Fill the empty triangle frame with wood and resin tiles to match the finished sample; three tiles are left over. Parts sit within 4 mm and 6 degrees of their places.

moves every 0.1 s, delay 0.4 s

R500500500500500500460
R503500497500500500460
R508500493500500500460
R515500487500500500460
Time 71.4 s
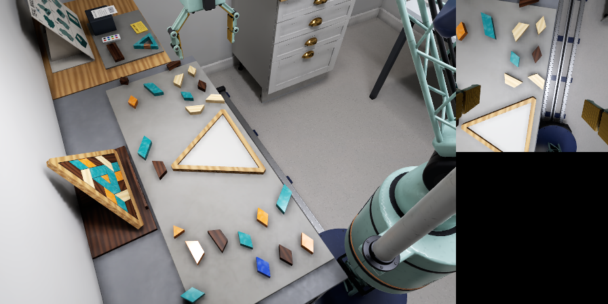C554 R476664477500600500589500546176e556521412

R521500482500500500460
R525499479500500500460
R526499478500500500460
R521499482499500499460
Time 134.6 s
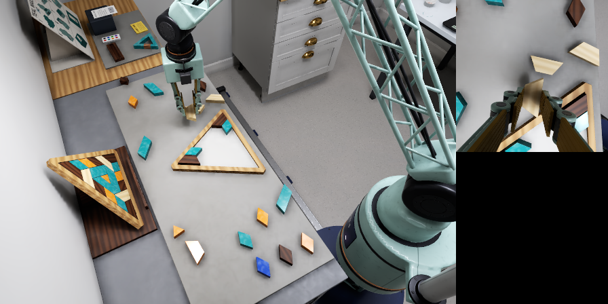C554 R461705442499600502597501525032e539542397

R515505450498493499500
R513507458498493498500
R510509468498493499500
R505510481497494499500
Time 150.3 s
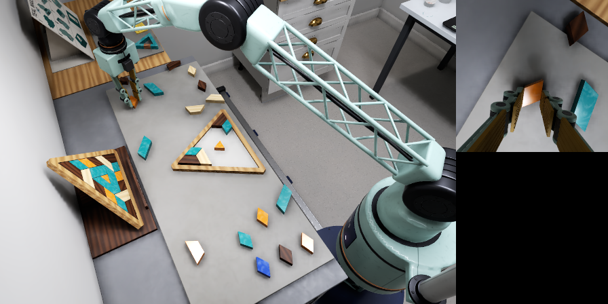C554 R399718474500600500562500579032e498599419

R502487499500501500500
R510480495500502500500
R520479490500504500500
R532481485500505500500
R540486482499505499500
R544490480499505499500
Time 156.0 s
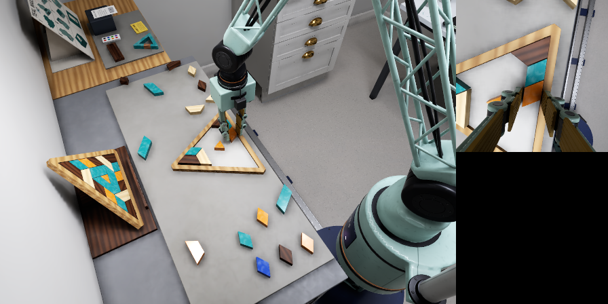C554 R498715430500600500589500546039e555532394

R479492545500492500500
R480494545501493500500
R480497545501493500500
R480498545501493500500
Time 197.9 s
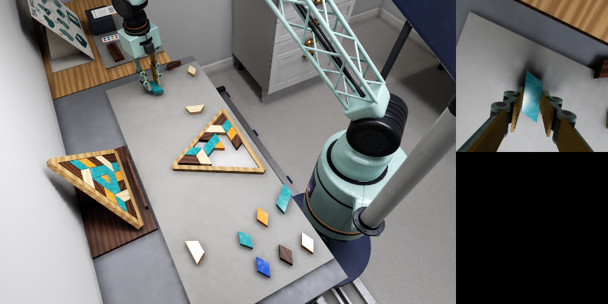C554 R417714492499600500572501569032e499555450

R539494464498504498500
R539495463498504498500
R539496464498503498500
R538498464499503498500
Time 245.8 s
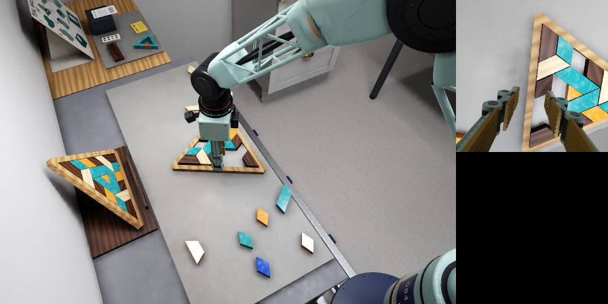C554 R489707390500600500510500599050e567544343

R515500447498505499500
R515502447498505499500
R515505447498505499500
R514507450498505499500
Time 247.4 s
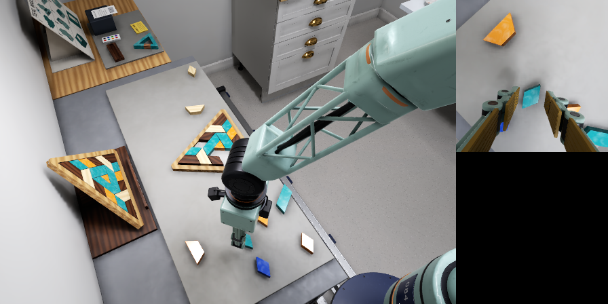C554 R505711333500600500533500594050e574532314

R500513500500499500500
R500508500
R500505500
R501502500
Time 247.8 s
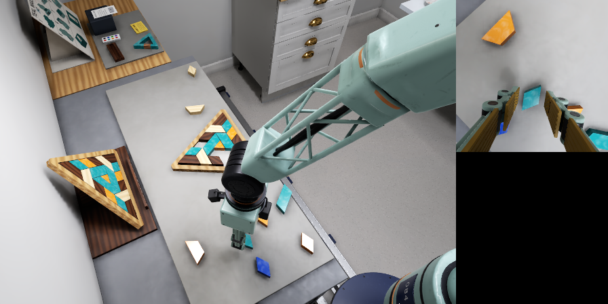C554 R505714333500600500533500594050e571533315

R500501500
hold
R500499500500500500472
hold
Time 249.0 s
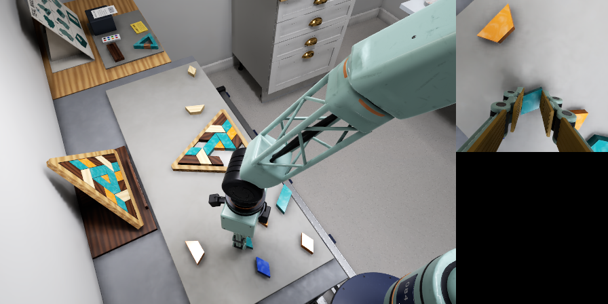C554 R506718333500600500532500595032e568536316

R500479509500498500500
R498477520500496500500
R498480534500495499500
R497486546500495499500
R497491552500495500500
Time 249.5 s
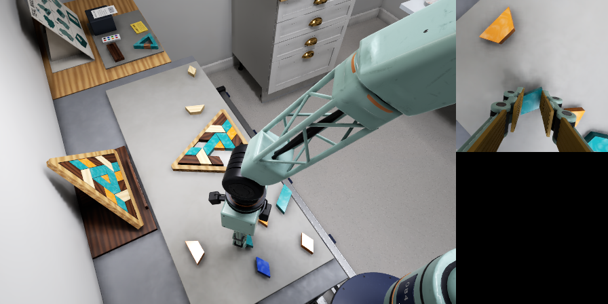C554 R505714335500600500531500595032e572533316

R497493553501495500500
R497496552502495500500
R497498552502495500500
R497500552502495500500
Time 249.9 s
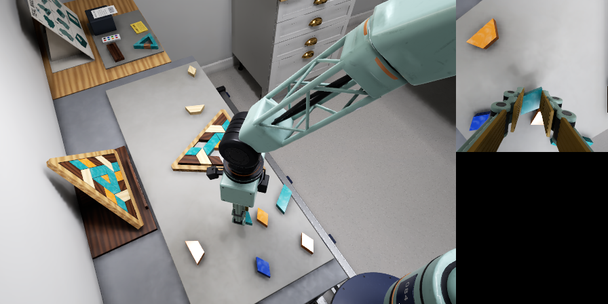C554 R504707350500600499525501597032e576532321

R497501553502495500500
R497503553502495500500
R498505551502495500500
R497509543502495501500
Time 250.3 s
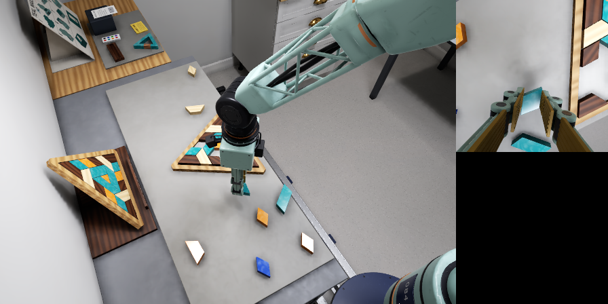C554 R503705375500600498516502599032e575536336

R498511533502496501500
R498512519503496501500
R500510507503497500500
R500506501
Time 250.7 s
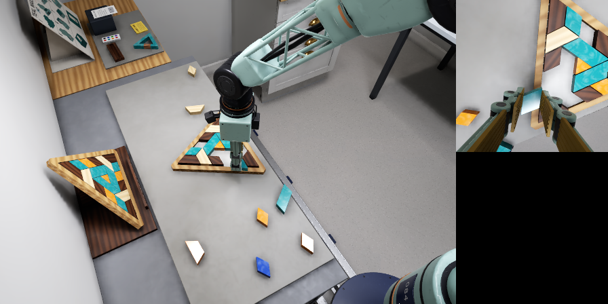C554 R502706394501600497510502600032e574541346

hold
hold
hold
R500501500
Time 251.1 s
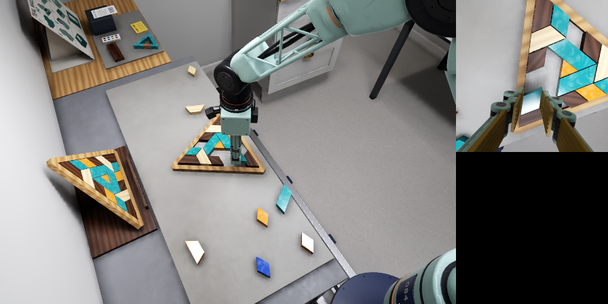C554 R501711401500600500504500600032e571545352

R500503500
R500505500
R500505500
R500505500
R500505500
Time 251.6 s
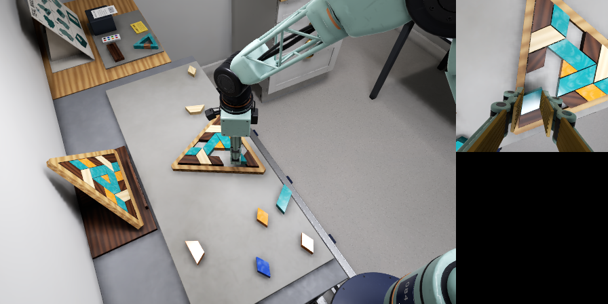C554 R501711401500600500505500600032e571545351

R500505500
R500505500
R500505500
R500506500
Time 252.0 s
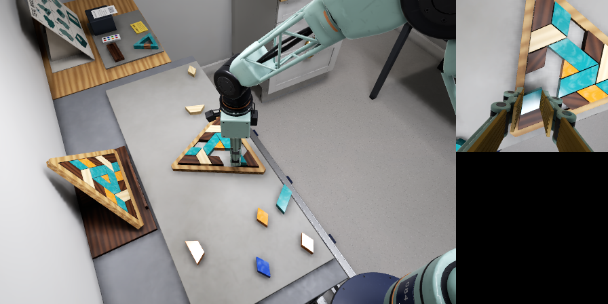C554 R501713401501600500505500600032e570547352

R500504500
R501503499
R502501499
hold
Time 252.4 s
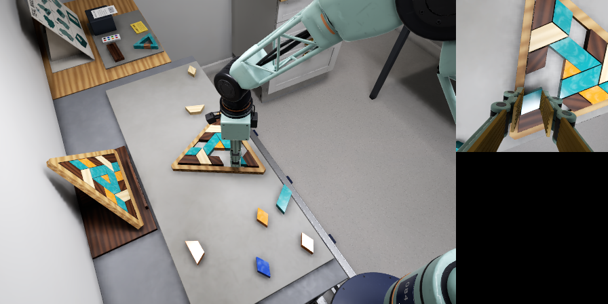C554 R501715401501600500505500600032e569547353

R500500500499500500510
R500500500500500500507
hold
hold
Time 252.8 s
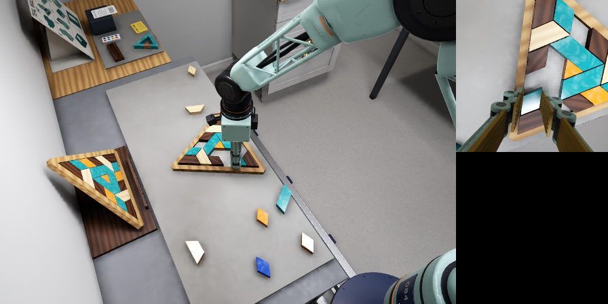C554 R502716401500600500505500600032e569547353

hold
hold
hold
hold
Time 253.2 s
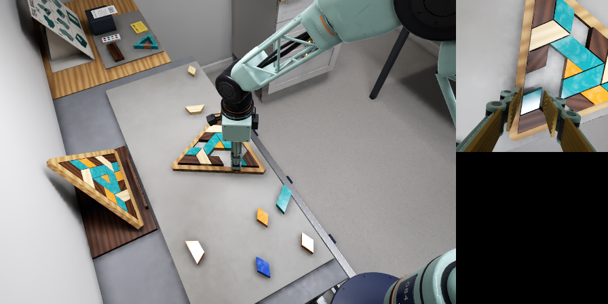C554 R502716401500600500505500600042e569547353

R500494500
R501487498500500500511
R507481491500503500500
R513480482500507500500
R521482471500509500500
R525487464499509500500
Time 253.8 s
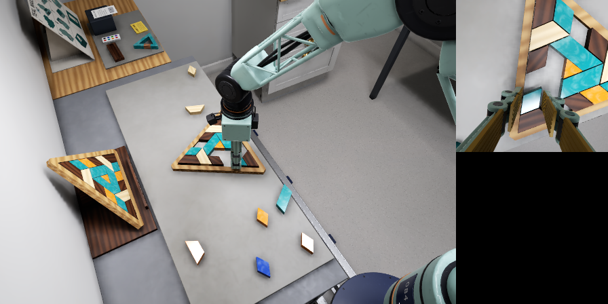C554 R502715401500600500505500600039e569547353

R528491460499508499500
R529493460499508499500
R529495460499509499500
R529496460498509499500
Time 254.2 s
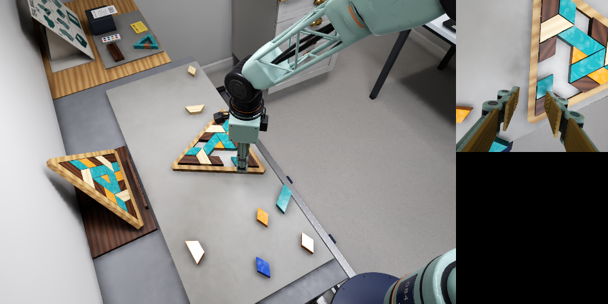C554 R510707389499600501516499599050e579537343

R528497460498509498500
R529498460498509498500
R529500459498508498500
R529500460498508499500
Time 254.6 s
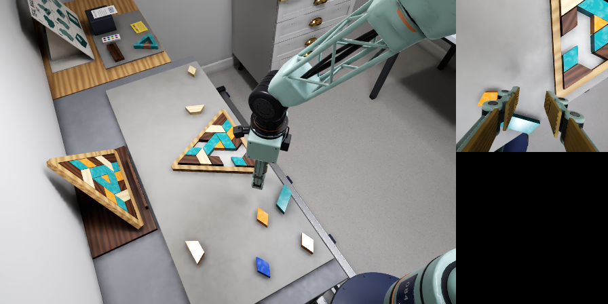C554 R522704372499600501529499596050e588528333

R529501460498509499500
R529502460498509499500
R528505460498508499500
R528507461498508499500
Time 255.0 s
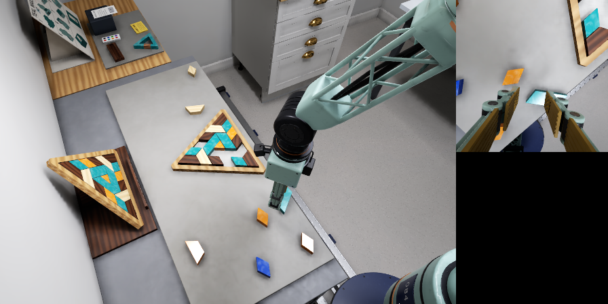C554 R533704357499600501540499592050e594524325

R524509467498509499500
R518511474498509499500
R510511485498507498500
R504509494498504499500
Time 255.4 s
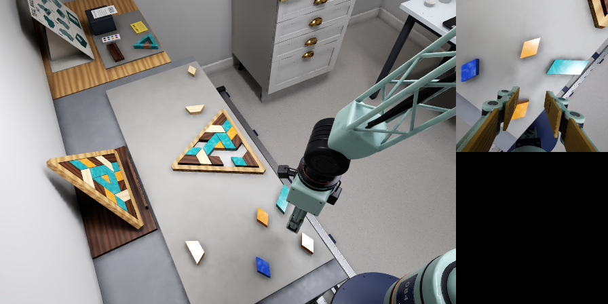C554 R547706338499600502553499585050e602518314

R501506499498502499500
hold
hold
hold
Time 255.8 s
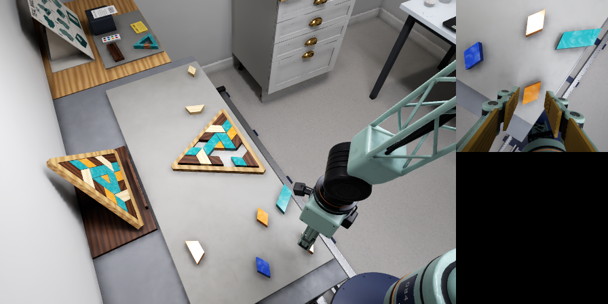C554 R553709331500600501561499579050e602518312

R500508500
R500515500
R499517499
R500513499
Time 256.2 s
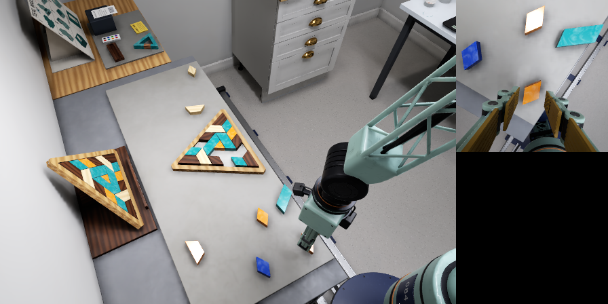C554 R553711331500600500562500578050e600519313

R500509500
R500505500
hold
R500500500
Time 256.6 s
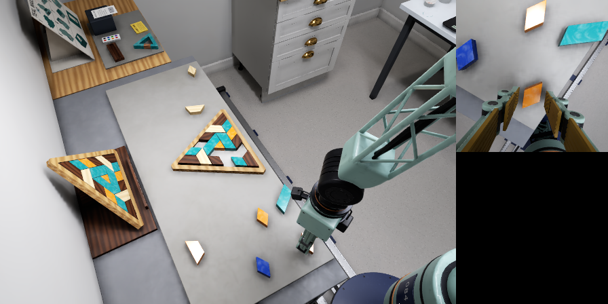C554 R553717330501600500562500578050e593522315

hold
R500500500500500500472
R500500500
hold
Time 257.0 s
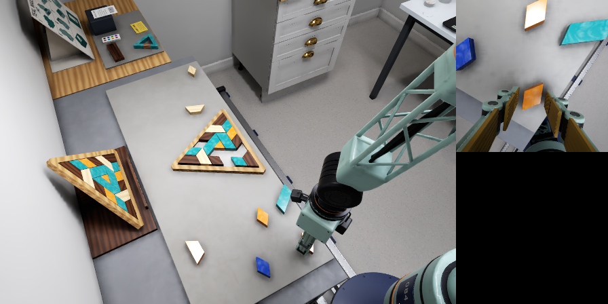C554 R553718330500600500562500578050e591523316

hold
hold
hold
hold
hold
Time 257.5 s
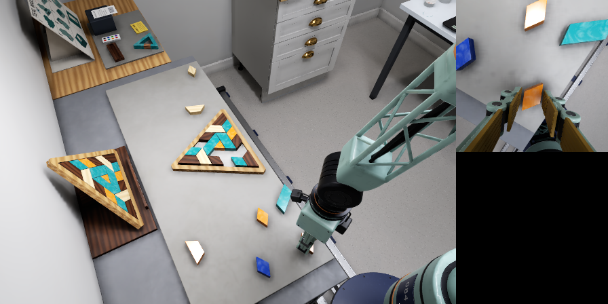C554 R553718330500600500562500578033e591523316

R500494500
R499487501500499500500
R494480508500496500500
R486479517500493500500
R477482528500492499500
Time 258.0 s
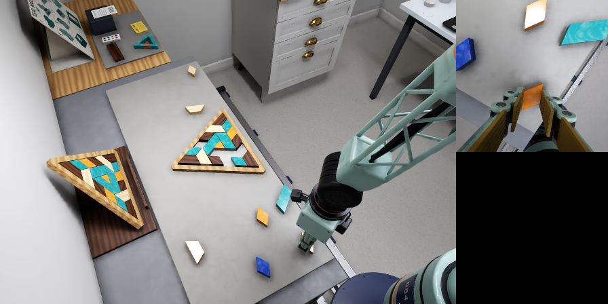C554 R553718330500600500562500578032e591523316

R469487536500492500500
R466491541500491500500
R467494542501491500500
R466496542502492501500
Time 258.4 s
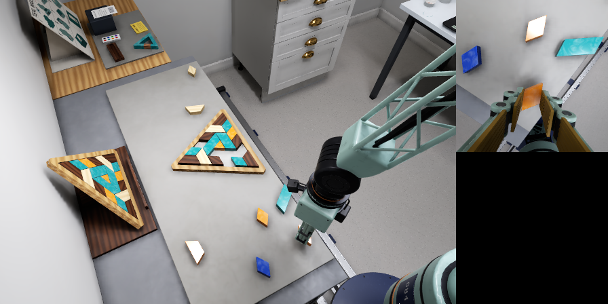C554 R549710335500600500556501583032e598520315

R466497541503492501500
R466498541502491501500
R466499542502491501500
R466500542502491501500
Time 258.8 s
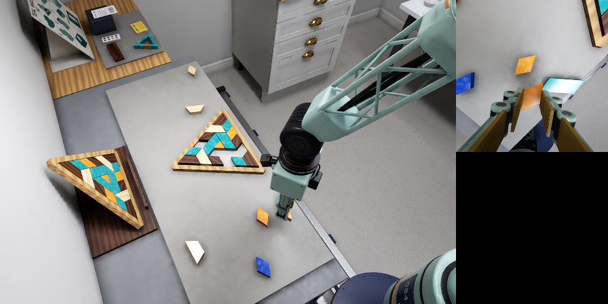C554 R533705354501600498544502590032e592524325

R466500541502492501500
R466502542502492502500
R466503542502491502500
R466505542502491502500
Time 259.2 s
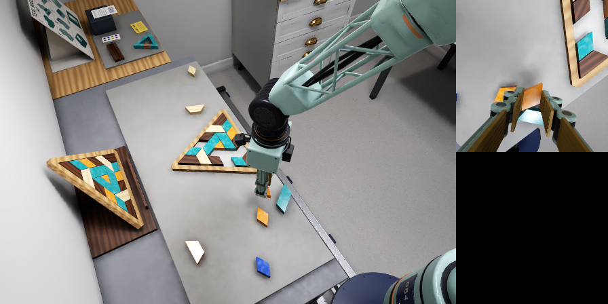C554 R518704372502600498531501595032e584531334

R467506539502491501500
R472509534502492501500
R478510526502492502500
R487511515502493502500
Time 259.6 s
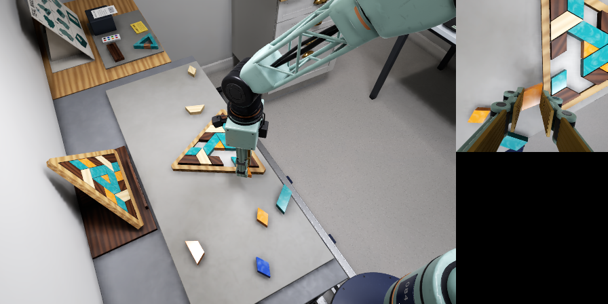C554 R503705390502600498519501598032e575540344

R495509506502495502500
R499506501
hold
hold
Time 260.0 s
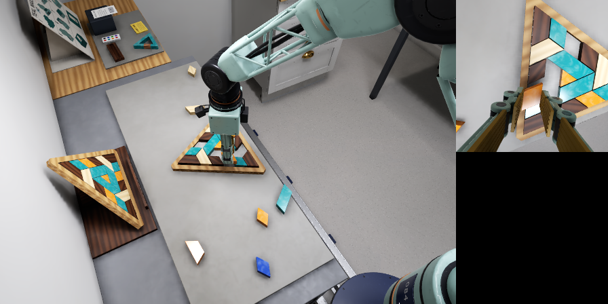C554 R494709401502600499507501600032e567548351

R500500500
hold
R500503500
R500505500
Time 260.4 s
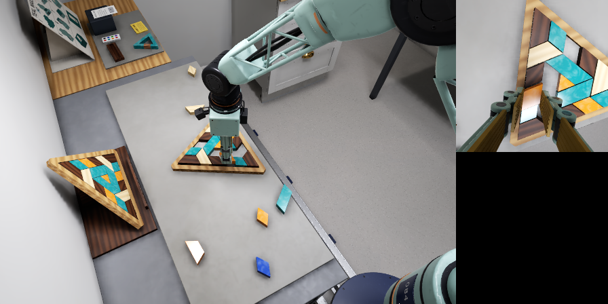C554 R494710401500600500505500600032e567548351

R500506500
R500504500
R500504500
R500505500
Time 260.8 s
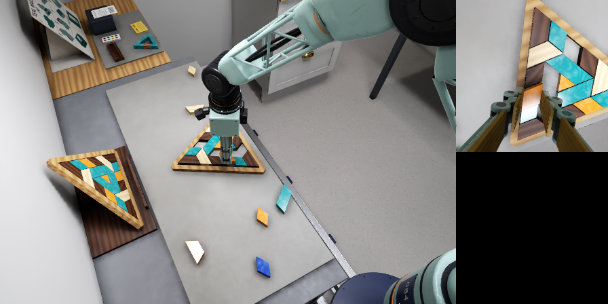C554 R494711401500600500505500600032e567548351

R500505500
R500505500
hold
R500501500500500500510
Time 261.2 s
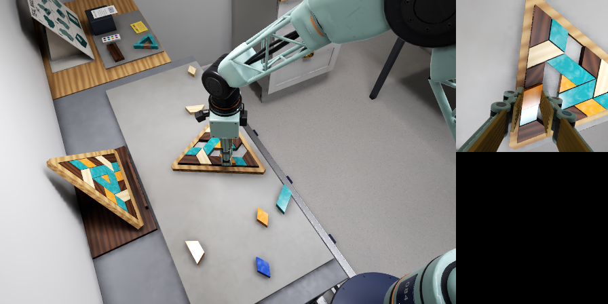C554 R494713401500600500505500600032e566549352

R500500500500500500505
hold
hold
hold
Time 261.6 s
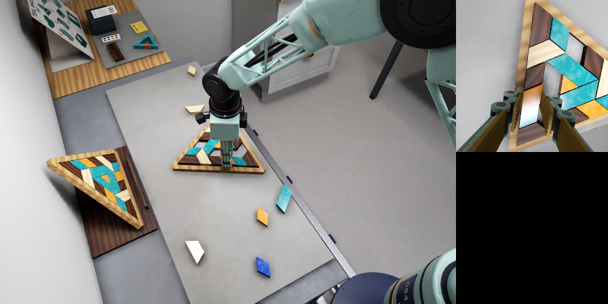C554 R494715401500600500505500600032e565550353

hold
hold
hold
R500493500
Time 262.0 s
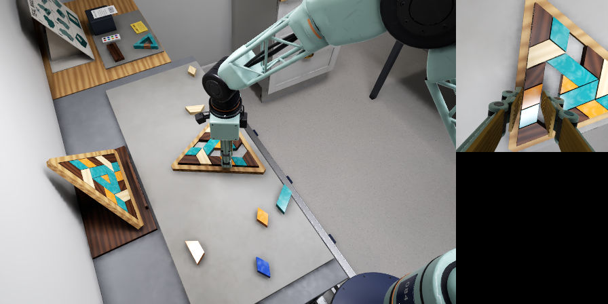C554 R494715401500600500505500600037e565550353

R501486499500498500513
R508480494500492500500
R517478487499486500500
R529481478499479500500
R537486472500474500500
R541492468500472499500
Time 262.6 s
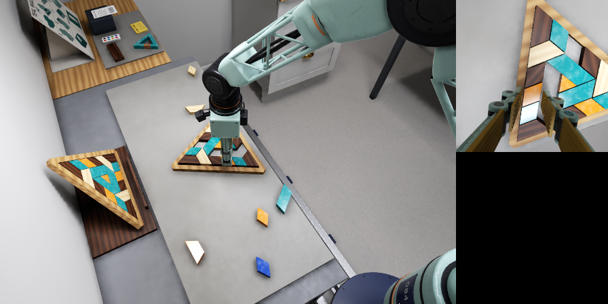C554 R495710400500600500500500600045e568547351

R543495468499472499500
R542498468499472498500
R543501468499472498500
R542505467499472498500
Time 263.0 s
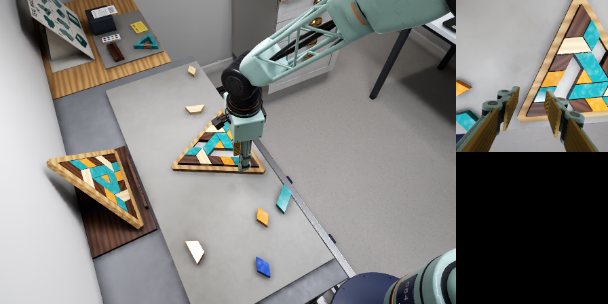C554 R510704389499600501464499593050e580536342

R541508470498473498500
R534511475498475498500
R525513482499479498500
R514513489499484498500
